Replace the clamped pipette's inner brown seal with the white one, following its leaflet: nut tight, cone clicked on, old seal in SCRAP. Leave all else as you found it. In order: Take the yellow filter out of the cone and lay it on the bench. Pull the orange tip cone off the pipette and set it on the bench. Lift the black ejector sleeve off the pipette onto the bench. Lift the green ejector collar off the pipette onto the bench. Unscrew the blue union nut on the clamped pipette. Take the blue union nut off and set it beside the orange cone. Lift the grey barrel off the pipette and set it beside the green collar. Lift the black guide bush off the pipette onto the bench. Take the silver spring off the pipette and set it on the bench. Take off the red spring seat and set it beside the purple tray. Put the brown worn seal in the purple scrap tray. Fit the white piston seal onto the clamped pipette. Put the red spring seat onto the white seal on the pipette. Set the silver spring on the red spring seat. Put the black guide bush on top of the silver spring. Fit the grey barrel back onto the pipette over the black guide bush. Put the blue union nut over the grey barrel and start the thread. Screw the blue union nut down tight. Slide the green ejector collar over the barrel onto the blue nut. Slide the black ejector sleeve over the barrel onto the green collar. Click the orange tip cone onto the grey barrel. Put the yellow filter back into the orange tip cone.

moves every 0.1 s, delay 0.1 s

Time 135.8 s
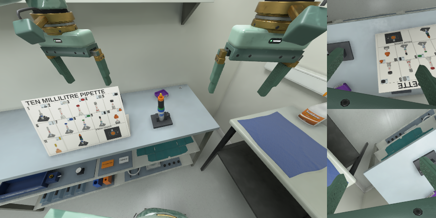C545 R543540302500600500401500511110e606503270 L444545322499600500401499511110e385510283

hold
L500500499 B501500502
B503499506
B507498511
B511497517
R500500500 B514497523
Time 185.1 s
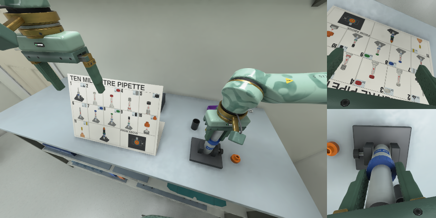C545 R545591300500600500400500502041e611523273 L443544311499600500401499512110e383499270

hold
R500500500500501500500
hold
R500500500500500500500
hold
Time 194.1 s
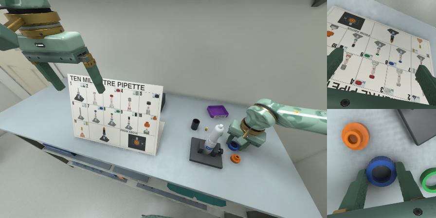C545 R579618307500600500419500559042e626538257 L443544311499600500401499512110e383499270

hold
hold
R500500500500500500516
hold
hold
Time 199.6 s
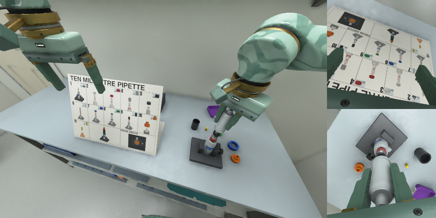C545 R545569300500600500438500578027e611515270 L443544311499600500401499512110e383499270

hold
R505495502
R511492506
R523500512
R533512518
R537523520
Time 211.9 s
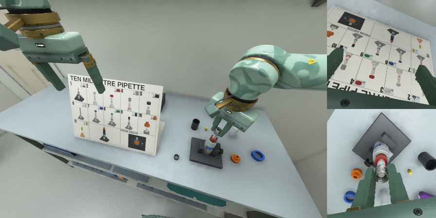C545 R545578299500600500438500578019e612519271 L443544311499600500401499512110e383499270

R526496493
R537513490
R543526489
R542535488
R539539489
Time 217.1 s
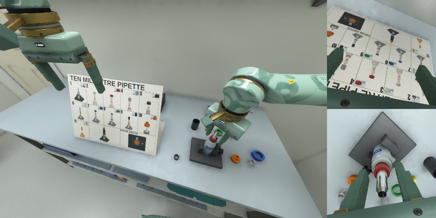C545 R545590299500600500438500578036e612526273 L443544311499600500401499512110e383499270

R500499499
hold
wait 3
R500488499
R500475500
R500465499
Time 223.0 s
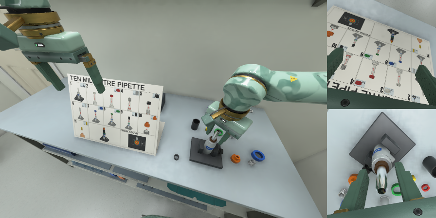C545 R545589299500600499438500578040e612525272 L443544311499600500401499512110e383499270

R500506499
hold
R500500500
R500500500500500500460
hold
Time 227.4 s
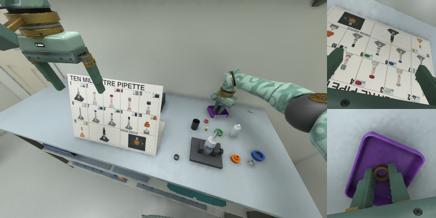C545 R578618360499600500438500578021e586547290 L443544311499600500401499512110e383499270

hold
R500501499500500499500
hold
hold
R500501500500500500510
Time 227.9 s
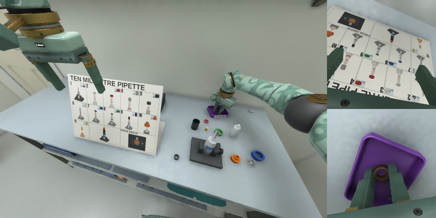C545 R578619360500600500438500578021e587547290 L443544311499600500401499512110e383499270

hold
hold
hold
R500497499
R502486499
R506475500501498499508
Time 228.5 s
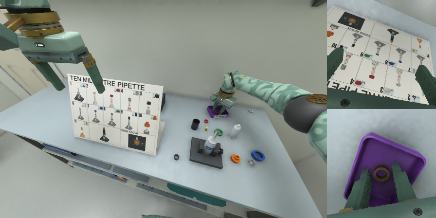C545 R578619360500600500438500578031e586547290 L443544311499600500401499512110e383499270

R521473501503495497500
R538479502505491494500
R549486502507489492500
R552491502508488492500
R552493503509488492500
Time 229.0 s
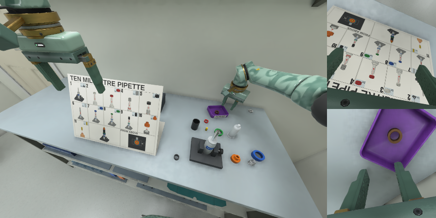C545 R593608361508599508429500570039e596540286 L443544311499600500401499512110e383499270

R552494503510488492500
R552494503510488493500
R551495503510488493500
R546504502509489494500
R538513502508491495500
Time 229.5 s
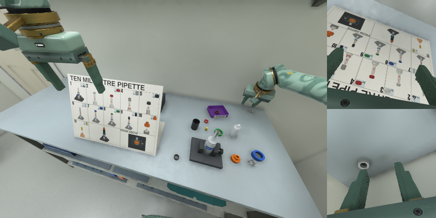C545 R622605363518594529415500552039e610539276 L443544311499600500401499512110e383499270

R523519501505495497500
R508520500
R500512500
hold
hold
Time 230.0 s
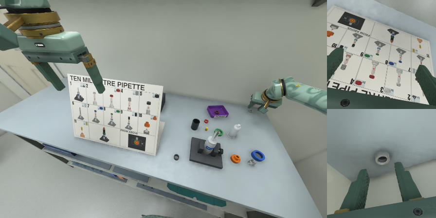C545 R633613364519591537410500545039e613546273 L443544311499600500401499512110e383499270

hold
R500503503
R499507505
R499510503
R499512501
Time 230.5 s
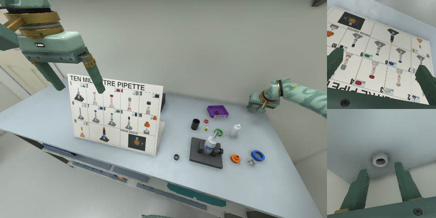C545 R632615365519591537411500545039e611547275 L443544311499600500401499512110e383499270

R500509500
R500506499
hold
hold
R500499500501500500460
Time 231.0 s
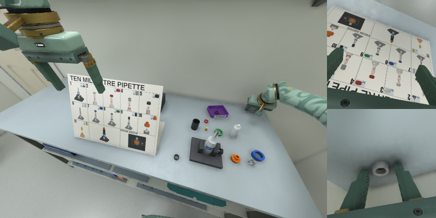C545 R632619365519591537411500545039e609550276 L443544311499600500401499512110e383499270

hold
hold
hold
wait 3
R494490495
R487481490500501500500
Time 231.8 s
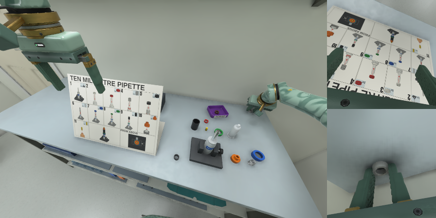C545 R632619365519591538411500545022e610550275 L443544311499600500401499512110e383499270

R477478482500503500500
R468478475499505501500
R464479472499506501500
R463480472499506501500
R462481472499505501500
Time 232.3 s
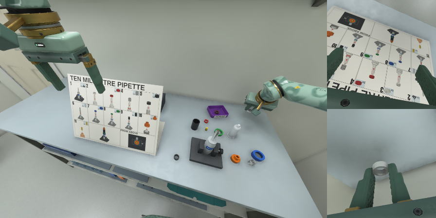C545 R617607354522590537414500552022e619539266 L443544311499600500401499512110e383499270

R463481472500505500500
R463481472500506500500
R463480472499506501500
R462480472499505501500
R462480472499505500500
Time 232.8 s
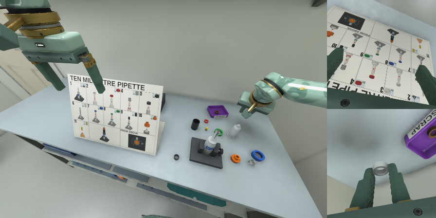C545 R597596338525590535420500560022e622531261 L443544311499600500401499512110e383499270

R462480472499506500500
R462480472499506501500
R463480472499505501500
R463480472499505500500
R462480472499506500500e482480513
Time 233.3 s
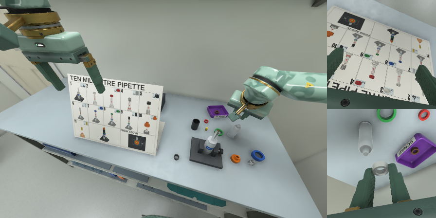C545 R577586323528591532426500567022e619523263 L443544311499600500401499512110e383499270

R462480472500506500500
R462480471500506500500
R462481471499505501500
R462482471499505501500
R464485473499505500500
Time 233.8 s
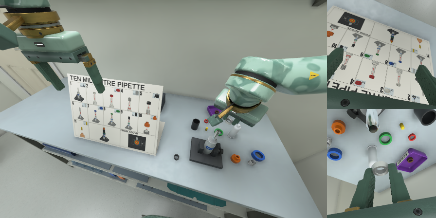C545 R556575308532590529434499575022e609513271 L443544311499600500401499512110e383499270

R473493480499504500500
R483502487499503501500
R492504493
hold
hold
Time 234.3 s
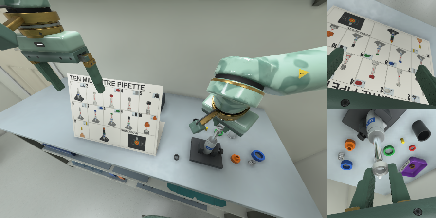C545 R546573300533591526438500578022e599510277 L443544311499600500401499512110e383499270

hold
R501507500
R501515500
R501521500
R500524499
R500527499
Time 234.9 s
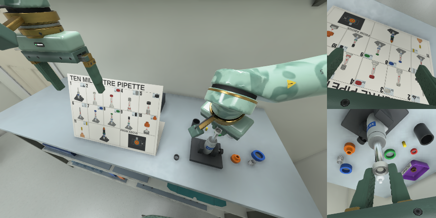C545 R547579301533591526438500578022e599513279 L443544311499600500401499512110e383499270

R500526499
R500520499
R500512499
R500506499
hold
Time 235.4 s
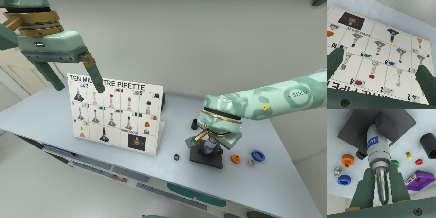C545 R547591300533591526438500578022e598520282 L443544311499600500401499512110e383499270

hold
R500501499500500500500
R500501499500500500518
hold
R500500500
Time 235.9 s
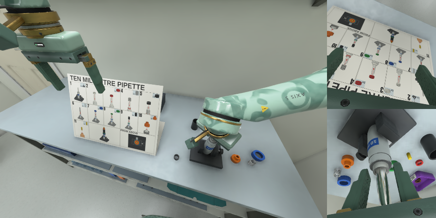C545 R547592300533591527438500578040e597520282 L443544311499600500401499512110e383499270

hold
R501498500
R507495504499500501500
R515493510497500503500
R524500519496500505500
R530510526494500507500
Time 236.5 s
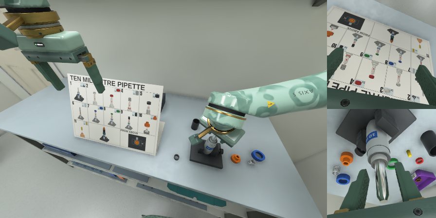C545 R550590303531592524438500578040e602520279 L443544311499600500401499512110e383499270

R528516533493500508500
R522517538493500509500
R514517541493500509500
R508517543493500509500
R500517544493500509500
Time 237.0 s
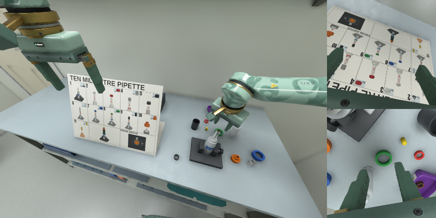C545 R562598321516598512438501578040e611528274 L443544311499600500401499512110e383499270

R493517543494500509500
R488522537496500507500
R487528528497500505500
R491528516
R496522505500499501500
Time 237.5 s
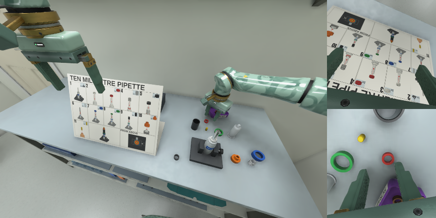C545 R559609342501600500438501578040e599539284 L443544311499600500401499512110e383499270

R498512500
R499503499501500500500
hold
hold
hold
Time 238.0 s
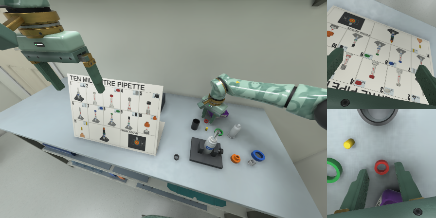C545 R558616344500600500438500578040e597542285 L443544311499600500401499512110e383499270

hold
R500505500
R500511500
R500510499
R500506499
hold
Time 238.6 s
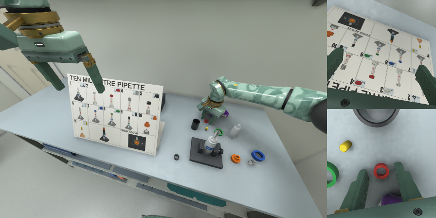C545 R558619344500600500438500578040e597544285 L443544311499600500401499512110e383499270

hold
R500499500500500500460
hold
hold
hold
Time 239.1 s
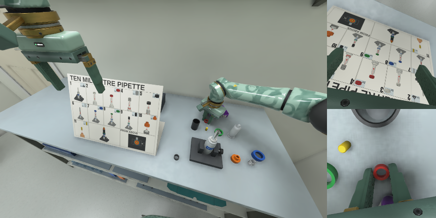C545 R558620344500600500438500578021e596545286 L443544311499600500401499512110e383499270

hold
hold
R498488495
R497475489
R495464481
R492458474
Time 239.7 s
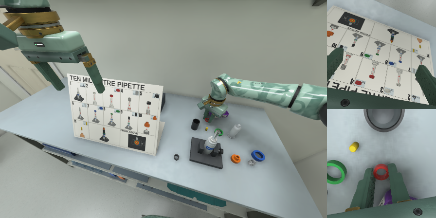C545 R557613341500600501438500578021e599541284 L443544311499600500401499512110e383499270

R490455469e517479487
R490455467499500501500e515479487
R490457466
R489458465
R489460463
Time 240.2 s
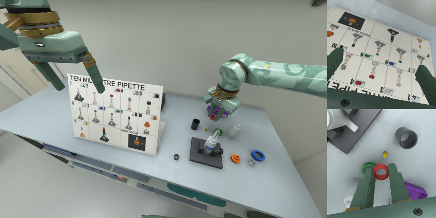C545 R552589324500600501437499578021e607529277 L443544311499600500401499512110e383499270

R488463460
R488470458
R488479460
R491491470
R494501481
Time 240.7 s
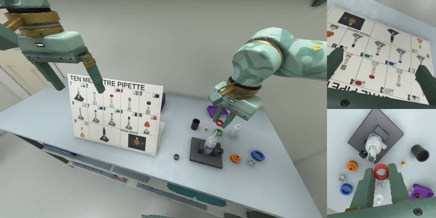C545 R546574303500600501437499578021e611520272 L443544311499600500401499512110e383499270

R497503491499501501500
hold
R500500499
hold
R500502499
R500511499
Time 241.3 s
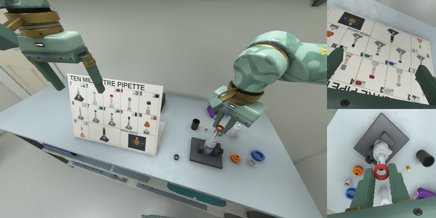C545 R545575299500600500438500578021e612521271 L443544311499600500401499512110e383499270

R500521499
R500528499
R500530499
R500523499
R500514499
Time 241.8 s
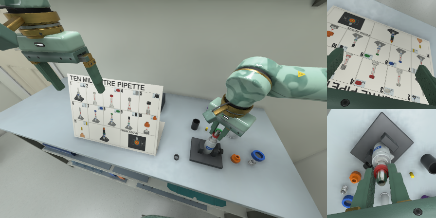C545 R545586299500600500438500578020e612527272 L443544311499600500401499512110e383499270

R500506499
hold
R500501499
hold
R500501499500500499520
hold
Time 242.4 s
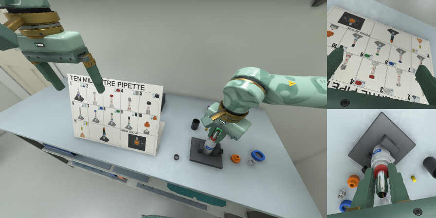C545 R545590299499600500438499578020e612529273 L443544311499600500401499512110e383499270

hold
hold
R500497499
R500486500
R501474500
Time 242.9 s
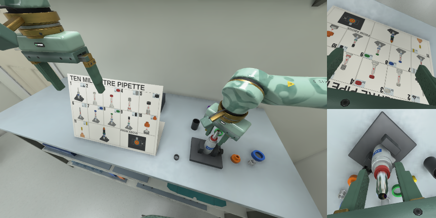C545 R545590299500600500438500578040e612528273 L443544311499600500401499512110e383499270

R505463499
R511460497
R520474494
R529493492
R537513491
